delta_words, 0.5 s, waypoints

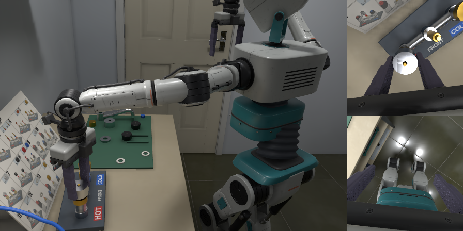R 243 323 1299, 0 100 0, 86 0 51, 128. L -230 570 654, 1 100 0, 34 0 94, 48. Base. Camera 685, 3 45 89, 100 -6 0

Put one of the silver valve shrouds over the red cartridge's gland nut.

R right 0 L down 25 close 5 B500500500
